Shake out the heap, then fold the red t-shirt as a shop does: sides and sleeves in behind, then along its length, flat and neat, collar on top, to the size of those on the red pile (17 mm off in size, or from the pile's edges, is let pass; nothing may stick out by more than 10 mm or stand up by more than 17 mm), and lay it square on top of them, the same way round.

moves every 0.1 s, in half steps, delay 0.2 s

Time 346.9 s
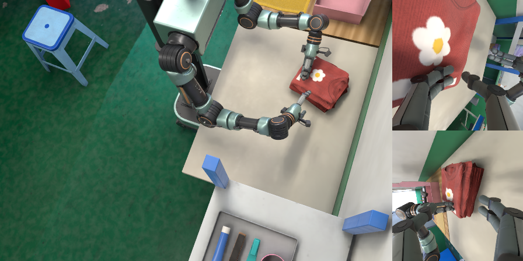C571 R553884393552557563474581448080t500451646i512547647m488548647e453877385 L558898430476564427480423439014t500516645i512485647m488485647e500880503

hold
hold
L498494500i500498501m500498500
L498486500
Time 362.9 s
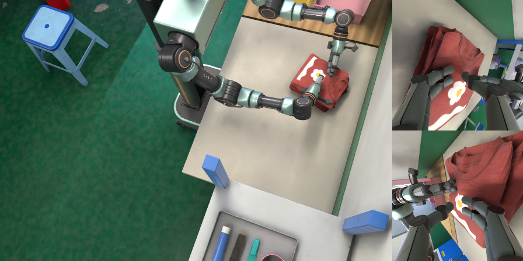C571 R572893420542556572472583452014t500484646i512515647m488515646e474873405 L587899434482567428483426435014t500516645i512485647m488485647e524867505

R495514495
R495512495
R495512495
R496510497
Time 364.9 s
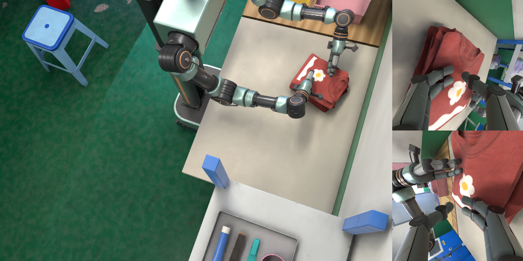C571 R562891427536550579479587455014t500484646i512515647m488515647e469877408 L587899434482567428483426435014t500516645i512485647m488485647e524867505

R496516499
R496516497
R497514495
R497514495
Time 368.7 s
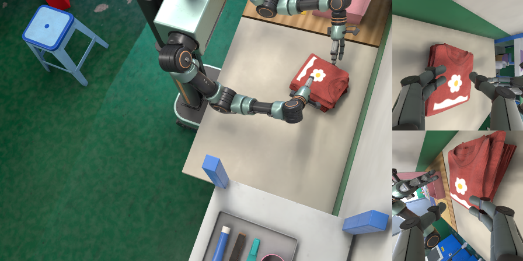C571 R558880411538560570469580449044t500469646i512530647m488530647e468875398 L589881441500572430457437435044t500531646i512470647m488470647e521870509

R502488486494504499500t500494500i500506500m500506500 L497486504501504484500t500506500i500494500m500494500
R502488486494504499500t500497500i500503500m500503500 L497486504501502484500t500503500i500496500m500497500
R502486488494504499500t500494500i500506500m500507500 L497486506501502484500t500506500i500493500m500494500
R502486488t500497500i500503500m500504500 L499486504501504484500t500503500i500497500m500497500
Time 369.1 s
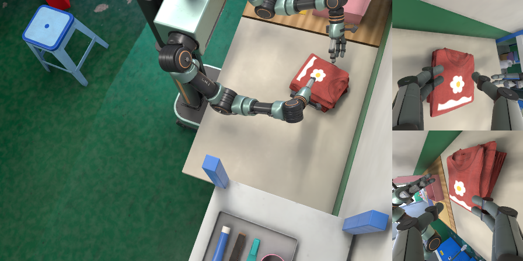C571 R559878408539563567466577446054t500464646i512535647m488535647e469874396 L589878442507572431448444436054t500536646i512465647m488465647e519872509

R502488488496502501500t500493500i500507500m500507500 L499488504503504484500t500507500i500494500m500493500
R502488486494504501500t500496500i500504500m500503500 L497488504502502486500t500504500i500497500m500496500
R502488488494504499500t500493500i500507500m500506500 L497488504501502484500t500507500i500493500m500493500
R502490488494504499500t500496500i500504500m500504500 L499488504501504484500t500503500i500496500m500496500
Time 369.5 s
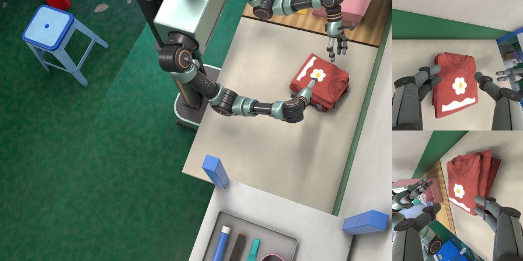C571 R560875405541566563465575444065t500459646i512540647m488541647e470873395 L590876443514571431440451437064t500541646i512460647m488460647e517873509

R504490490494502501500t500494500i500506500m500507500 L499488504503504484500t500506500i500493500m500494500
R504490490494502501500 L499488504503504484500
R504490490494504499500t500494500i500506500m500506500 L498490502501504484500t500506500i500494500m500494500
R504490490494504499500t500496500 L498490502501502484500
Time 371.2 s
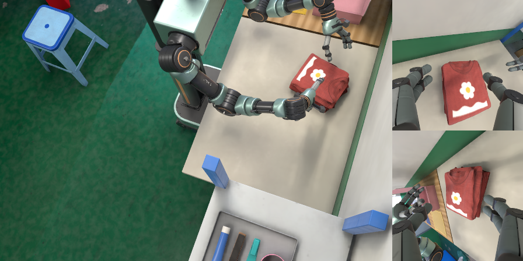C571 R563872399544572554461569439096t500443645i512556647m488556647e474870394 L590871444529567432426470440095t500556646i512444647m488444646e512876509

R498514500504496501500t500502500i500496500m500496500 L503512492497496516500t500501500i500503500m500504500
R498514500504496501500t500501499i500497499m500497499 L504514490497494518500t500498500i500504500m500505500
R498516500504496501500t500498499i500498499m500498499 L504514488497494518500t500499499i500503499m500504499
R498516500t500501500i500496500m500496500 L504514488497494518500t500494500i500507500m500505500
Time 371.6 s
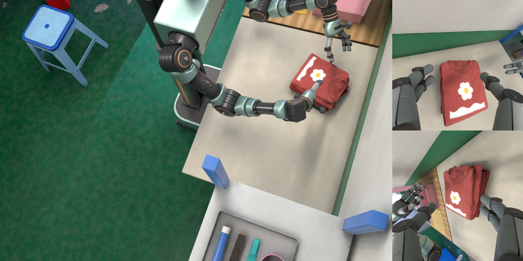C571 R563874399543571556462570440082t500451646i512550647m488550647e473871393 L591874442525569432430464438086t500552646i512448647m488449647e514875508

R498516500504496501500t500503500m500496500 L504514490499496518500t500492500i500504500m500505500
R498514502504496501500t500504500i500495500m500495500 L506514491499496520500i500505500m500506500
R500514500504496501500t500504500m500496500 L506514491497494518500t500493500i500505500m500505500
R500516500t500503500i500495500m500495500 L504514490497494518500t500493500i500508500m500505500
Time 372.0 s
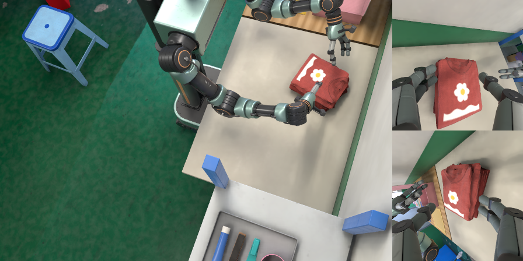C571 R563878399541570559464572441080t500450646i512547647m488547647e472871392 L592877440518571431438454436077t500548646i512453647m488454646e516873507

R498516502502496498500t500503500i500496500m500496500 L504512488497494518500i500505500m500505500
R498516502504496501500t500506500i500495500m500495500 L504512488497494518500t500496500i500505500m500505500
R498516500504496501500t500503500i500496500m500496500 L504512488497494520500t500495500i500505500m500505500
R500514500504496501500t500504500i500496500m500495500 L504512488499496518500t500495500i500505500m500505500
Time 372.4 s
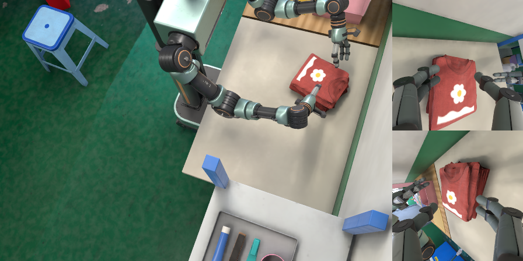C571 R563882399539568562465573441071t500454646i512542647m488542647e472871392 L593881437511571431448444435063t500540646i512459647m488460646e519871506

R500516502t500504500i500497500m500497500 L504512488499496516500t500495500i500505500m500505500
R498516502t500505500i500496500m500496500 L504510488497496516500t500495500i500505500m500505500
R498518502t500505500 L504510487497496516500t500495500i500505500m500505500
R498516502i500497500m500497500 L505510485498496514500t500494500i500505500m500505500
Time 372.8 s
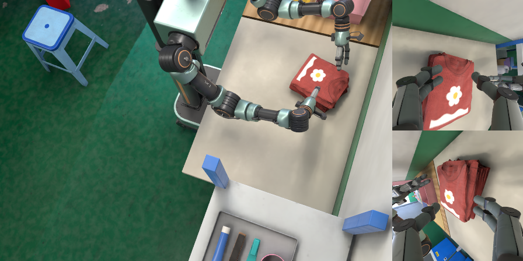C571 R563885399537567565466575442062t500459646i512538647m488537647e472871391 L594884434503572430459437434053t500534646i512464647m488465646e523868504

R500518502t500512498i500490499m500490499 L505510483498496514500i500505500m500505500
R500518502t500502500i500499500m500498500 L505510485498494514500t500494500i500506500m500505500
R500518502t500508499i500494499m500493499 L505510485498494514500i500506500m500505500
R498518502t500500501i500500501m500499500 L505508485498496514500t500495500i500506500m500505500
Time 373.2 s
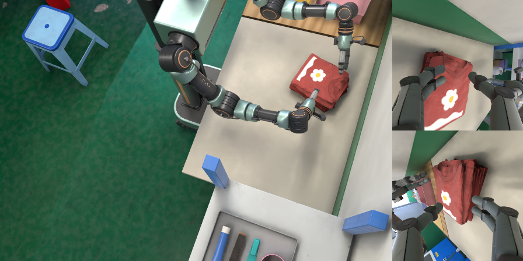C571 R563890399537567565466575442051t500465645i512533646m488533647e471872392 L596886431497570429468432434041t500528646i512470647m488471647e526864502

R498516502t500504500i500497500m500497500 L505508485498496514500i500506500m500505500
R500514502t500499500i500501500m500501500 L504510487500496512500t500495500i500506500m500505500
R502512502t500501500i500499500m500500501 L502510490500496514500i500506500m500505500
R500512502 L501510492498496514500t500494500i500506500m500505500
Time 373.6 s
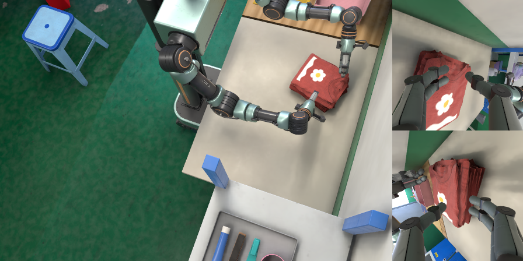C571 R563894399537567565466575442042t500470645i512530647m488529646e470872392 L597889427492569428478428434029t500523646i512477647m488476646e529861500

R500510502t500505499i500497499m500497499 L501512496498496510500i500505500m500505500
R499508504t500501500i500498500m500498500 L500512500499498506500t500498499i500502499m500501500
R501506504t500505499i500496499m500495499 L500512502499498504500t500493498i500506498m500505499
R501506504t500499501i500499501m500499501 L498512502t500499500i500501500m500502500
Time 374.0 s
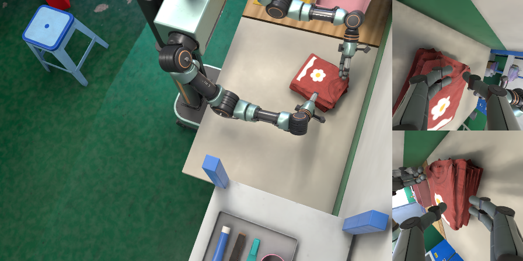C571 R564897399537567565466575442040t500471645i512529646m488528647e470872393 L598892425488567427487426434017t500517646i512483647m488482646e531858499

R503506507 L498514500500500500500t500501500
R503506507m500501500 L498516500t500503501
R503504507 L498514500
R503504507 L498514502
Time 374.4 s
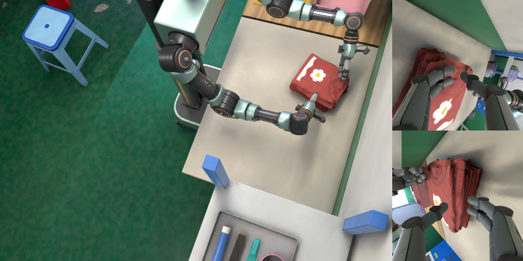C571 R564899400537567565466575442036t500473645i512527647m488526647e470873394 L598895425487567427488426434012t500514645i512486646m488485646e532857499

R503502509 L498514502
R503502509 L498512502
L498508502
R500498502 L498504502
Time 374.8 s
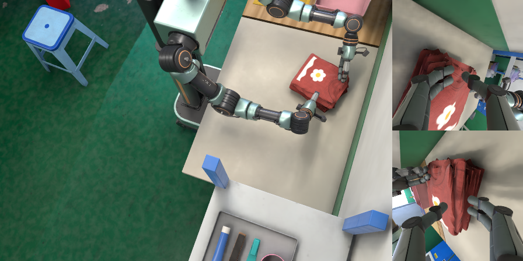C571 R566900402537567565466575442037t500472646i512527647m488526646e471872395 L598899425487567427488426434014t500516646i512486647m488485646e532857499

R501498504 Li500499500
R505498509
R507498509 Lm500498501
R507498509 Li500498500
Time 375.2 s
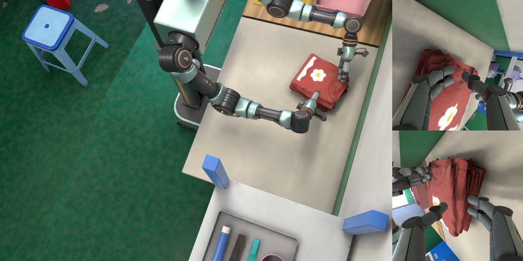C571 R566900403537567565466574442037t500472646i512527647m488526646e472872395 L598900425487567427488426434013t500516646i512486647m488486646e532857499

R505498509 Lm500497501
R505498509
R505498509
R504498511 Li500497501m500497501
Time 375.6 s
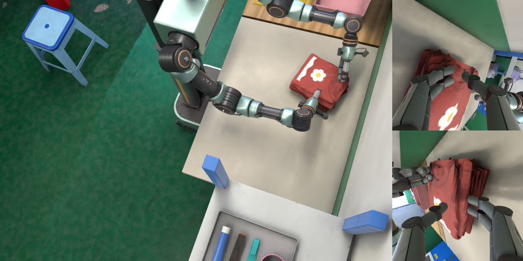C571 R568900404537567565466575442037t500472646i512527647m488526646e473872397 L598900425487567427488426434013t500516646i512486646m488486646e532857499

R504498511 Lm500496501
R505498509
R507500509
R507500509
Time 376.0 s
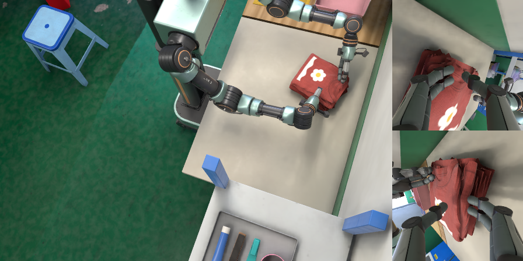C571 R569900406537567565466574442037t500472646i512526647m488526646e474871398 L598900425487567427488426434013t500516646i512485646m488486646e532857499

hold
Li500498501
R496494499
R494490497
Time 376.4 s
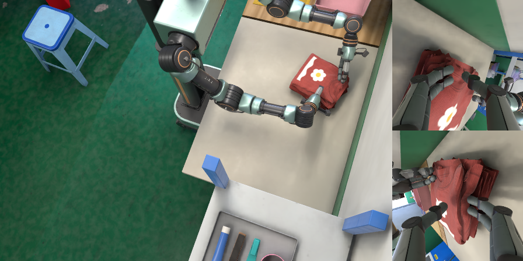C571 R570900408537567565466574442037t500472646i512526647m488526646e475871399 L598900425487567427488426434014t500516646i512485646m488485646e532857499

R493486493
R491482490 Lm500496501
R491476490
R491476490
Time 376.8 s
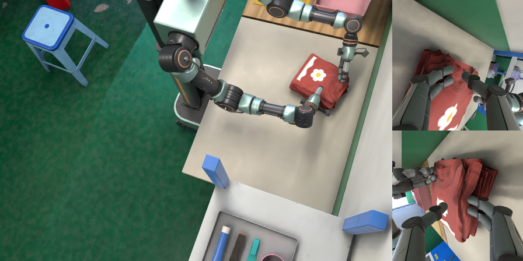C571 R570899407537567565466574442037t500472646i512526647m488526646e475871398 L598900425487567427488426434014t500516646i512485647m488485646e532857499

R494484487
R499494484
R504498478 Li500499500
R504500474
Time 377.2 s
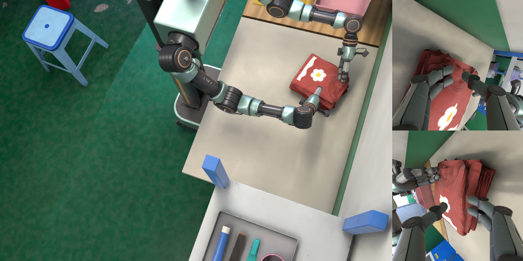C571 R568895405537567565466574442037t500472646i512526647m488526646e474871396 L598900425487567427488426434014t500516646i512485647m488485647e532857499

R504500476
R503500482
hold
R498500498
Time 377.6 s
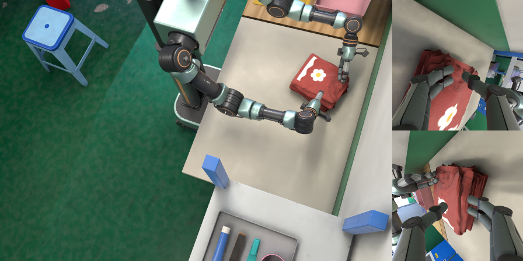C571 R569895400537567565466575442037t500472646i512526647m488526646e475869393 L598900425487567427488426434014t500516646i512485647m488485647e532857499

Lm500497502
hold
hold
R498496500t500498500i500502500m500502500 L498496502m500497501
R496494499t500496500i500504500m500504500 L498490502
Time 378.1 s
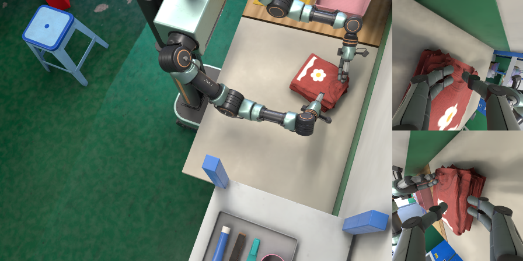C571 R569895398537567565466575442037t500472646i512526647m488526646e475868392 L598900425487567427488426434014t500516646i512485647m488485647e532857499

R496490499 L496480501m500497500
R494488499500502498500t500497500i500503500m500503500 L496472501
R490486498t500497500i500503500m500504500 L496468499i500501500m500500499
R488484496500502498500t500497500i500504500m500504500 L498470502t500503500i500498500m500499499
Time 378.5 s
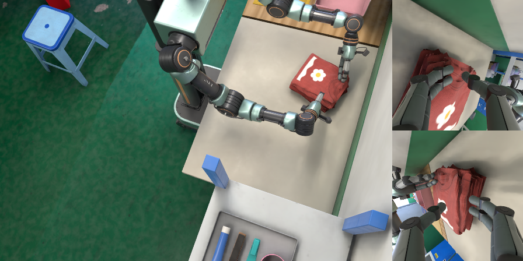C571 R569894398537567565466575442044t500469646i512530647m488530647e475869392 L598897425487567427488426434016t500516646i512484647m488483648e532857499

R490482496t500496500i500504500m500504500 L498476502498500498500m500500499
R492484497502502500500i500504500m500503500 L497486506499502496500t500504500i500496500m500498500
R492486499502502500500t500496500i500504500m500504500 L494488509499502494500t500503500i500496500m500497500
R490484498500502498500 L496484513500502490500t500503500i500496500m500496500
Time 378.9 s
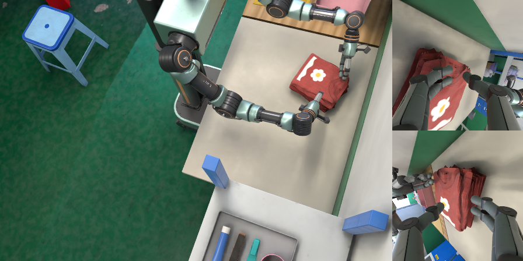C571 R567891397539566564466575443051t500465646i512533647m488533646e473870391 L598892425488567427487426434019t500519646i512483647m488482647e532857499

R488484496500502498500t500495500i500504500m500505500 L493480517500502486500t500504500i500496500m500495500
R488484496 L493478519500504486500
R490484496500502500500t500495500i500505500m500505500 L493478519501504484500t500505500i500495500m500495500
R492484499500504498500 L493476517501504484500i500497500m500497500
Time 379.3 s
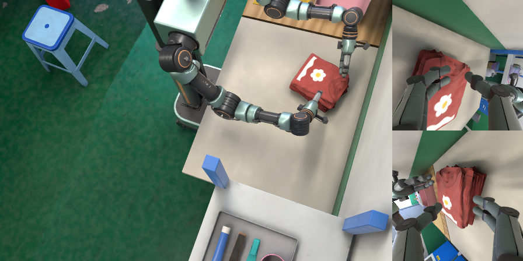C571 R566888396540565564466576444059t500461646i512537647m488538646e472870390 L597889428492568427480427435027t500523646i512478647m488478647e529860501

R492484499t500496500i500505500m500504500 L491478517501504484500t500506500i500494500m500495500
R490484498t500496500i500504500m500504500 L491478517500504486500t500503500i500497500m500497500
R488486498502502500500t500496500i500505500m500505500 L491478517498504486500t500505500i500494500m500494500
R488486498t500496500 L491480519499504484500t500503500i500497500m500497500
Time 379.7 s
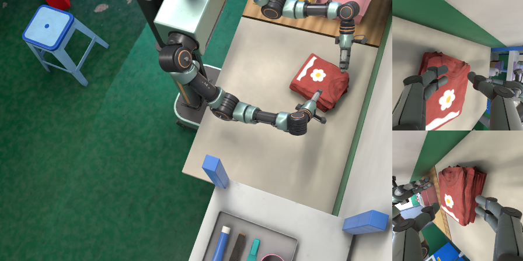C571 R564885396542565563465576445068t500457646i512542647m488542646e470871389 L596884432498569427470430435038t500528646i512473647m488473647e526864503

R490486498500502498500t500496500i500504500m500504500 L491480519501504484500t500506500i500494500m500494500
R490484498t500496500i500504500m500504500 L491480517501502484500t500503500i500497500m500497500
R490484498498500498500 L491480517501502484500t500506500i500494500m500494500
R490486500499500496500t500496500i500504500m500504500 L491482517500504486500t500503500i500497500m500497500
